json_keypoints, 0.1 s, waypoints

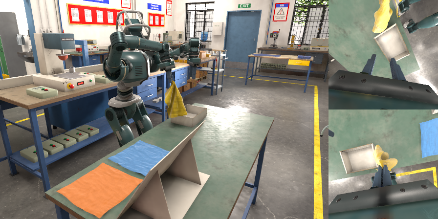R 417 -104 315, 28 0 -96, 0 -100 0, 2. L 513 11 338, -1 0 -100, -71 71 0, 40. Base. Camera 1122 -1321 621, -50 80 -33, 85 53 1
{"right": {"points": [384.1, -103.8, 430.8, 417.4, -92.6, 315.5, 417.3, -114.4, 315.4]}, "left": {"points": [513.8, 11.3, 458.3, 491.6, 32.4, 338.4, 534.5, -10.2, 338.2]}, "base": [0.0, 0.0, 0.000]}

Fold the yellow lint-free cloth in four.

{"right": {"points": [382.6, -104.0, 430.1, 417.2, -92.6, 315.1, 417.1, -115.5, 315.1]}, "left": {"points": [514.0, 11.1, 458.3, 491.8, 32.6, 338.5, 534.3, -10.4, 338.1]}, "base": [0.0, 0.2, 0.000]}
